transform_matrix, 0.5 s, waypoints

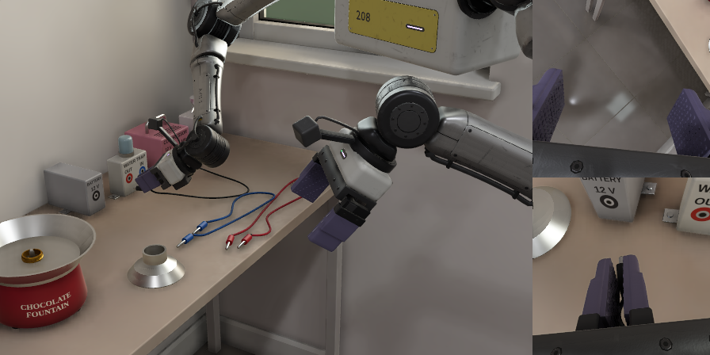R 339 -476 79, 57 -63 -53, -74 -67 0, 8. L 480 255 333, 46 -40 -79, -46 -87 18, 94. Base. Camera 1054 904 769, -55 -73 -41, -79 61 -2
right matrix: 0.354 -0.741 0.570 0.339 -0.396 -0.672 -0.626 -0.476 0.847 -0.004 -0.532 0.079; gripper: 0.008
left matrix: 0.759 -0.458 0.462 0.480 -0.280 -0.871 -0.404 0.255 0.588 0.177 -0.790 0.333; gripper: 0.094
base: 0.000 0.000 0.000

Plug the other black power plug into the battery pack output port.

right matrix: 0.200 -0.926 0.320 0.394 -0.490 -0.378 -0.786 -0.521 0.848 0.000 -0.529 0.065; gripper: 0.000
left matrix: 0.759 -0.459 0.462 0.480 -0.280 -0.871 -0.405 0.255 0.588 0.178 -0.789 0.333
